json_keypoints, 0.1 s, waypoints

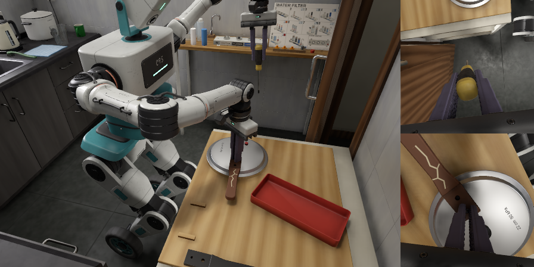R 454 -67 62, 0 0 -100, -82 57 0, 8. L 433 288 293, 12 -8 -99, -99 -12 -11, 29. Base. Camera 619 -764 686, -32 74 -59, 93 38 -3
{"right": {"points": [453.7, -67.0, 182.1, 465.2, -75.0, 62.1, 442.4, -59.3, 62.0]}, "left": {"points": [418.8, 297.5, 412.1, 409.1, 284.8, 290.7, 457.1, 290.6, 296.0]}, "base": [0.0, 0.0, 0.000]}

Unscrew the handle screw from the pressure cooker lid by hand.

{"right": {"points": [453.9, -67.2, 181.8, 468.3, -77.2, 61.9, 439.8, -57.4, 61.8]}, "left": {"points": [418.4, 297.4, 412.8, 422.7, 286.3, 292.9, 442.7, 288.8, 295.1]}, "base": [0.0, 0.0, 0.001]}
